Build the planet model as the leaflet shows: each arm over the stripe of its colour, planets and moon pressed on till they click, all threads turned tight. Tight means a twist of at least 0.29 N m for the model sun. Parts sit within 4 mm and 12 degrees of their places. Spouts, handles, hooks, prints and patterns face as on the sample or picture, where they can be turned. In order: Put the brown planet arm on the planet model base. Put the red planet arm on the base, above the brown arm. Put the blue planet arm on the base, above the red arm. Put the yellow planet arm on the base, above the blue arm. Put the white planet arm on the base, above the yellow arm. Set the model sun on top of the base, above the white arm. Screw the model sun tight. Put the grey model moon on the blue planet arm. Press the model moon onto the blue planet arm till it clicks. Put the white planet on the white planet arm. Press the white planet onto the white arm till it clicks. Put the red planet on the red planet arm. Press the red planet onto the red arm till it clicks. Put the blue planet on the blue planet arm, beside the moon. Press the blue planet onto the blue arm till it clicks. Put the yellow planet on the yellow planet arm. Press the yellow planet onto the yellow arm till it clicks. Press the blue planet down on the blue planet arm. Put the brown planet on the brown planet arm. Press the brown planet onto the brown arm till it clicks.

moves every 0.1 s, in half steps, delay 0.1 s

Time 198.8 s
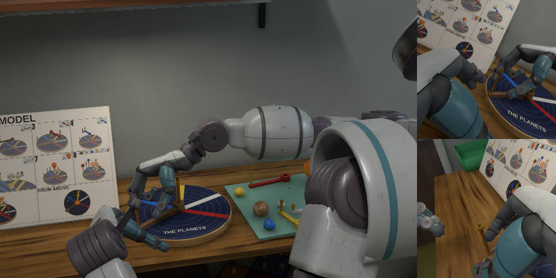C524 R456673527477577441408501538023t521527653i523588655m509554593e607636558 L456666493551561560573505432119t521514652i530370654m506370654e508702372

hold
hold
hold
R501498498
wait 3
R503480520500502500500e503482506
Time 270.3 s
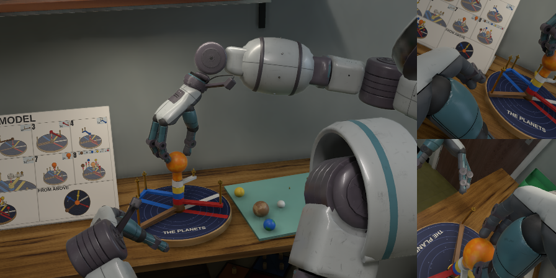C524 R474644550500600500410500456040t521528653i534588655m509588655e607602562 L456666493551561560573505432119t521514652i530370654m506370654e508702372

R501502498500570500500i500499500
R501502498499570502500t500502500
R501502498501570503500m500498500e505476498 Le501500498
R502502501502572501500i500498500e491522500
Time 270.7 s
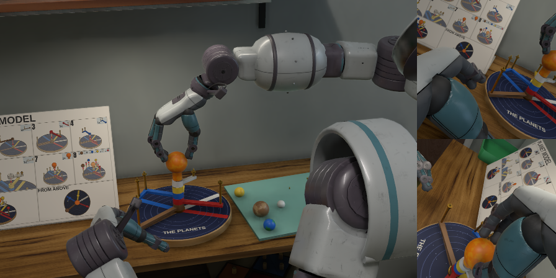C524 R474645550501600500400501498042t521527653i534589655m509589655e613590563 L456666493551561560573505432119t521514652i530370654m506370654e508702372

R500502500500580500500t500502500e472534493
R500502500500590500500t500502500m500497499
R499502497501598498500
R499502497502602496500m500497499
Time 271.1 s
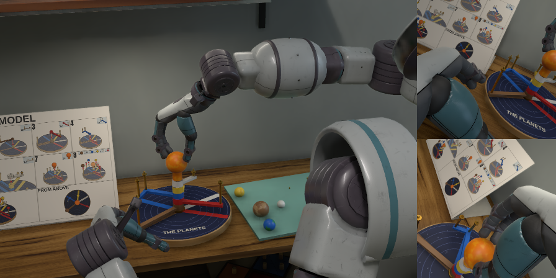C524 R474645550500600499420501560041t521527653i534588655m509589655e609592562 L456666493551561560573505432119t521514652i530370654m506370654e508702372

R497502496504606497500e407474444 Le500502500
R497502496504608497500t501503500
R499494497504568497500
R499486497502510496500e486488488
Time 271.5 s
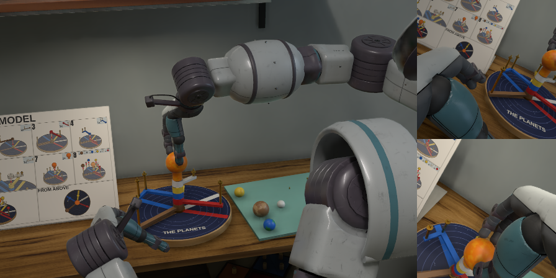C524 R474644550499600499484501599041t521527654i534588655m509588655e591588552 L456666493551561560573505432119t521514652i530370654m506370654e508702372

R503484499501454498500m500496499e536488522
R504492500500414500500t500500499i500501500e574502548
R505498503500394500500t500498500i500501500m500501500e588518555
R503502504500392500500e588510548
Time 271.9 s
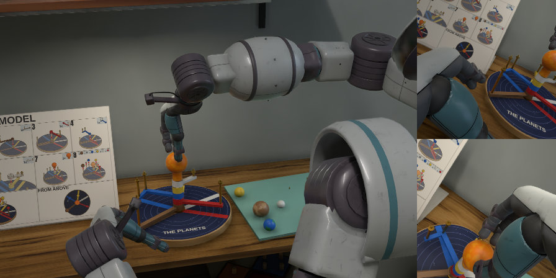C524 R474642549501600500462500592036t522530653i534587655m509585654e596587555 L456666492551561560573505432119t521514652i530370654m506370654e508702372

R501502503497400501500e574488532 Le500502500
R499496502497412501500e557496525
R500498500496420503500m500501500e538516519 Le502500501
R501500503496424503500
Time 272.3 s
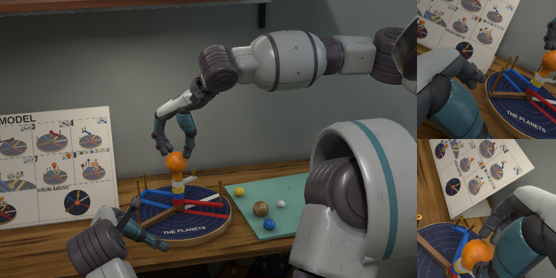C524 R474642550502600501410501543039t521528653i534588655m509587654e610586562 L456666493551561560573506432119t521514652i530370654m506370654e508702372

R500500504499428502500
R498502504499428502500
R497502501497426501500e477562496
R500504500498426499500
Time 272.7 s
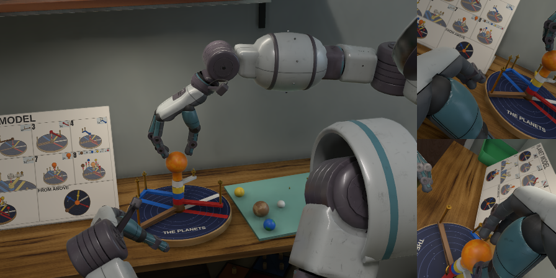C524 R474642550500600501400500490040t521528653i534588655m509588654e612597564 L456666493551561560573505432119t521514652i530370654m506370654e508702372

R498502499498426499500
R498508499498456499500e469516485
R498516499498500499500e504476500
R502512501500538500500e530440512
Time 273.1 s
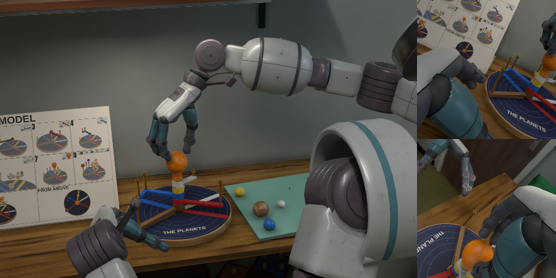C524 R474643550499600500415500447040t521528653i534588655m509588654e605605561 L456666493551561560573505432119t521514652i530370654m506370654e508702372

R503506499500560500500e543424512
R503502499500568500500e536434509
R501502498500570500500t500502500
R501502498499570502500t500502499m500498500e515450497 Le500500500
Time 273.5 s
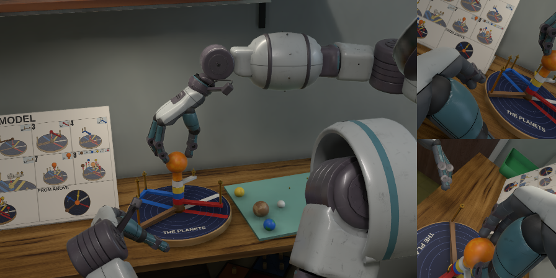C524 R474644550500600501403501475042t521527654i534589655m509589654e612592563 L456666492551561560573505432119t521514652i530370654m506370654e508702372

R501502498499570502500e501484498
R500502500500572500500i499498499e489520499 Le500498500
R500502500502580501500t501502500i499498500e472548496 Le501498498
R500500500502588501500e457536488
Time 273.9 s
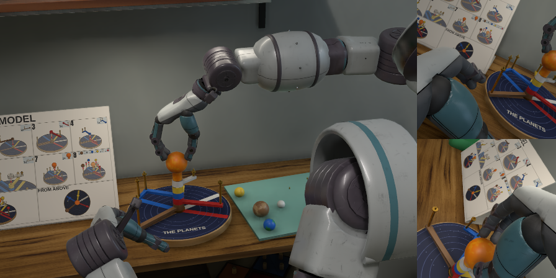C524 R474645550501600499405501532041t521528653i534589655m509590655e612587563 L456666492551561560573505432119t521514652i530370654m506370654e508702372

R499502497501594498500t501505499i500497499m500497499
R497502496501602498500i500497499
R497502496501608498500t500505499i500496499e405478448
R497502496501608498500
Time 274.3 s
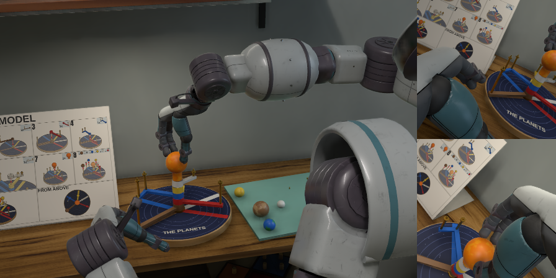C524 R474644550500600499447501585039t521529653i534588654m509589654e601590558 L456666493551561560573505432119t521514652i530370654m506370654e508702372

R497494496504568497500
R499484497504510497500
R502484501502454496500m500496499e539484521
R504492502501414498500t500496501i500503501m500500501e577498547
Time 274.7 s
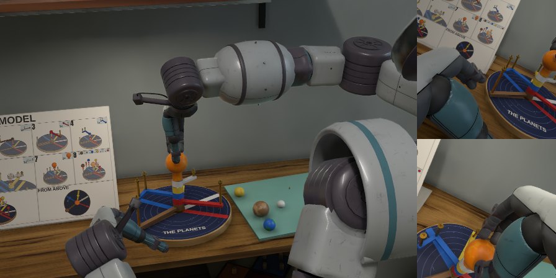C524 R474643549500600500491500600034t521532652i534585654m509587654e589588550 L455666492551561560573505432119t521514652i530370654m506370654e508702372

R504498502500394500500i500503501m500502501e593516556
R502502501499388502500e589510549
R501502503499398502500e576488535 Le501500498
R501498503499412502500e553502524
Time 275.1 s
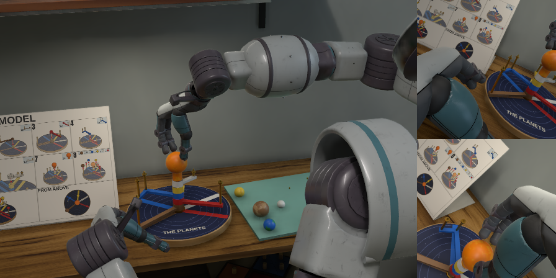C524 R474642550501600501436500577038t521529653i534587655m509588655e605588560 L456666493551561560573505432119t521514652i530370654m506370654e508702372

R500498500497420501500e538520519
R499500502497424501500
R498498504496426503500
R500504504497426501500e491566504
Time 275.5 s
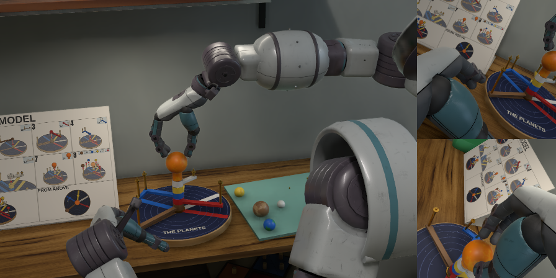C524 R474642550501600502402501522039t521528653i534587655m509588655e613590563 L456666492551561560573506432119t521514652i530370654m506370654e508702372

R500502504497424501500
R498502499498424499500
R498504499498428499500e448544478
R498510499498464499500e475508488
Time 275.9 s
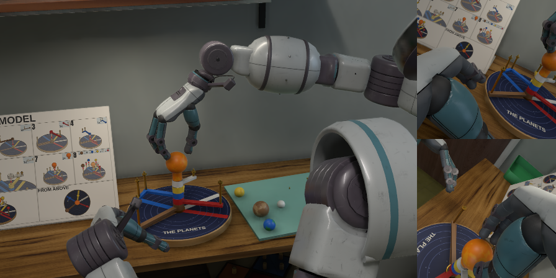C524 R474642550500600501405500467039t521528653i534587655m509588655e608604563 L456666493551561560573505432119t521514652i530370654m506370654e508702372

R500518500498510499500e509486505
R503512499500544500500e531470515
R503504499500562500500t501501500e540456515
R501500498500570500500
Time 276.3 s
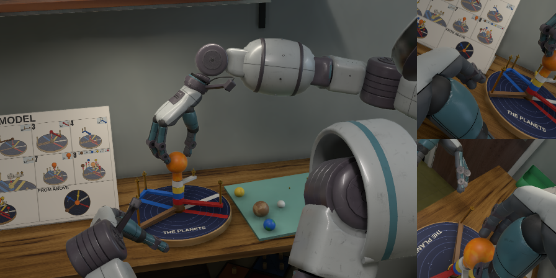C524 R474645550500600500409501459042t520527653i534589655m509589655e608602562 L456666493551561560573505432119t521514652i530370654m506370654e508702372

R500502500499572502500m500498499
R500502500499570502500e512456500
R501500498500570500500t501502500e496496498
R501500498502574501500i500498500e486520497
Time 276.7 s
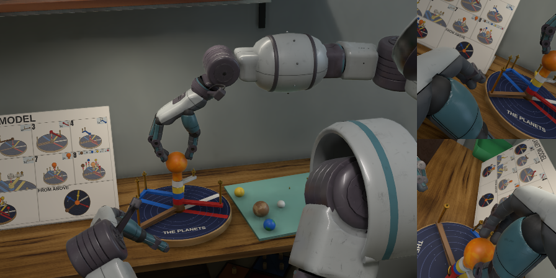C524 R474645550501600500401501510041t521527653i534589655m509589655e613591564 L456666492551561560573505432119t521514652i530370654m506370654e508702372

R500500500502580501500t501502500
R500500500500586500500m499497500
R499502497500594500500i500498499
R497502496501602498500e419468453
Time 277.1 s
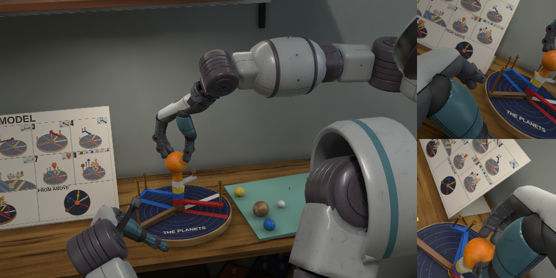C524 R475644550500600499422501563040t522528653i534588655m509588654e608591561 L456666493551561560573505432119t521514652i530370654m506370654e508702372

R496502498502608496500i499498499
R497500496502604496500e400486436
R497490496m500498499
R499484497504498497500t500502500
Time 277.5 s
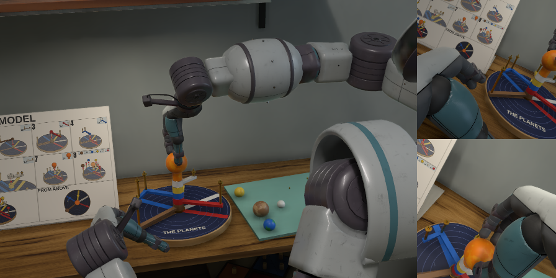C524 R474644550499600499487501599040t521528653i533587654m508588655e590586551 L456666493551561560573505432119t521514652i530370654m506370654e507702372

R503486499503444499500m501497499
R505494503500408500500t500499500i500501501m501500500e581506552
R505500503500396500500m500501501
R503500504500396500500m500502501e583518548
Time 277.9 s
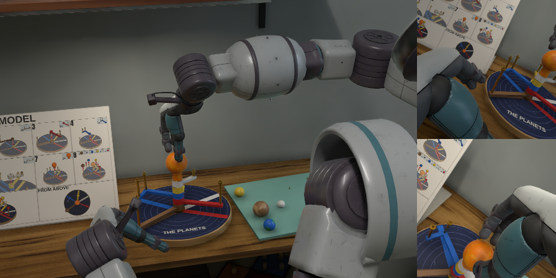C524 R474642549501600500467500595036t522529653i533586654m509586654e597585555 L456666492551561560573505432119t521514652i530370654m506370654e508702372

R499500502499404502500e568510535
R499498502497416501500e552498522 Le499500502
R500500500497422501500e534514517
R501500503497424501500e520530513
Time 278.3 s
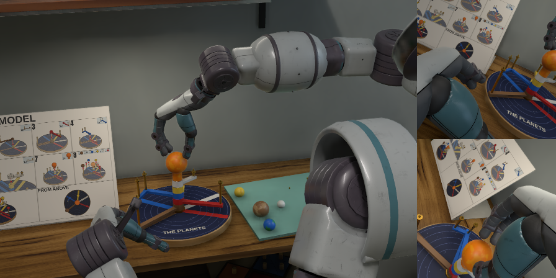C524 R474642550501600501409501542039t522528653i533587655m509588655e611587562 L456666493551561560573505432119t521514652i530370654m506370654e508702372

R499502502496426503500
R498500504497428501500e491562504
R499502502497428501500
R499500502498426499500
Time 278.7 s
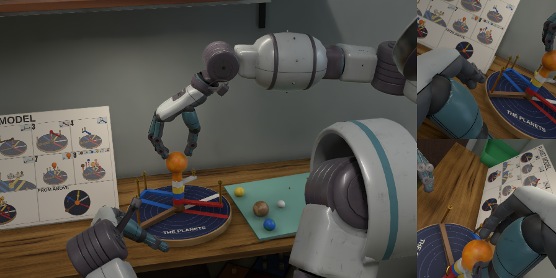C524 R474642550500600501401501489039t522528653i533587655m509588655e612596564 L456666493551561560573505432119t521514652i530370654m506370654e508702372

R500502500498426499500e450548479
R498502499498448499500
R498502499498478499500
hold
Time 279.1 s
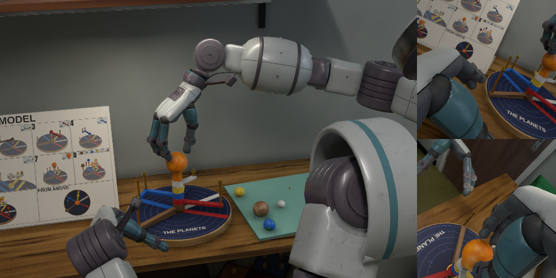C524 R474643550500600500418500443039t522528653i533587655m509588655e604605561 L456666493551561560573505432119t521514652i530370654m506370654e508702372

hold
R500508500500516500500e514482508
R500518500500532500500e531472515
R503512499500550500500e540466518
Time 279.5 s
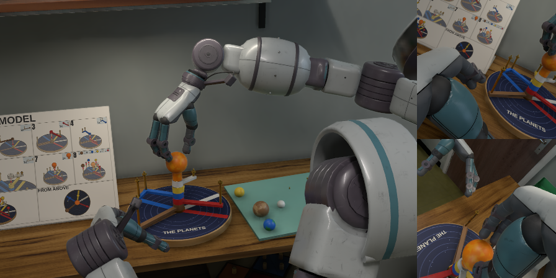C524 R474643550500600500418500443039t522528653i533587655m509588655e604604561 L456666493551561560573505432119t521514652i530370654m506370654e508702372

R503504499500564500500e544452515
R501504498500570500500
R501502498499570502500i501499499m500499499 L500500500
R501502498499570502500t500502500m500498499e513452498 Le502500501
